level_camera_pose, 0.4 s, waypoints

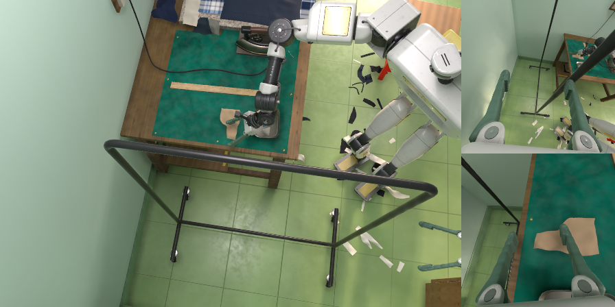R -65 1823 713, -66 75 -5, -7 0 100, 97. L 562 1374 144, -82 55 14, 16 0 99, 124. Camera 1868, -3 95 32, 100 4 0
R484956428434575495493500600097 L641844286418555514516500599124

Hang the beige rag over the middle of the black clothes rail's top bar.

R484961428433574495492500600030
